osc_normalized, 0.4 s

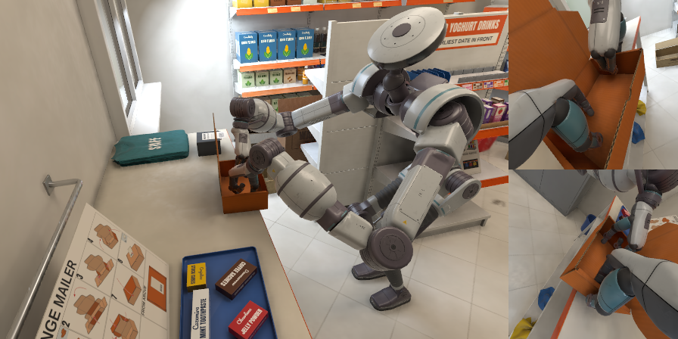R 747 -116 837, 23 -20 -95, 12 98 -17, 0, tips 23 43 152, 25 68 152, 9 57 76. L 761 58 823, 0 -1 -100, -68 73 0, 26, tips 21 -27 153, 22 -91 155, 9 -54 93. Base. Camera 916 999 1509, -18 -84 -52, -97 23 -3

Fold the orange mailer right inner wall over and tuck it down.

[0.001, 0.005, -0.029, 0.015, -0.004, -0.002, 1.00, -0.020, -0.009, 0.003, 0.001, -0.007, 0.000, 0.000, 0.000, 0.000, 0.000, 0.000, 0.000, 0.000, 0.000, 0.000, 0.50, 0.005, 0.006, 0.000, 0.000, 0.000, 0.000, 0.000, 0.000, 0.000, 0.000, 0.000, 0.000]
